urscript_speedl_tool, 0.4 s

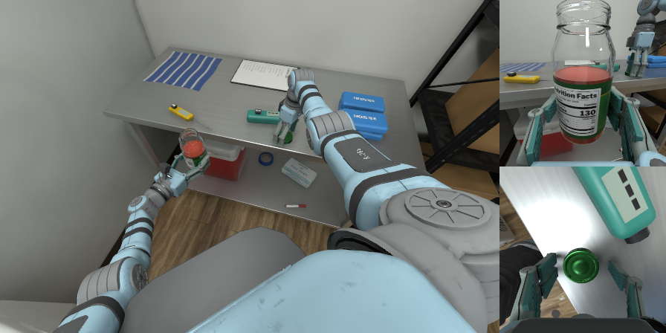R 138 583 557, -5 100 2, 65 2 76, 86. L -184 565 435, 48 11 87, 88 0 -48, 74. Camera 600, 0 82 57, 100 0 0

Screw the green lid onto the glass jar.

speedl(in_tool([0.000, -0.003, 0.001, -0.01, -0.05, -0.02]), a=5) # right
rq_move(193) # right
speedl(in_tool([0.000, 0.000, 0.000, 0.00, 0.00, 0.00]), a=5) # left
rq_move(119) # left
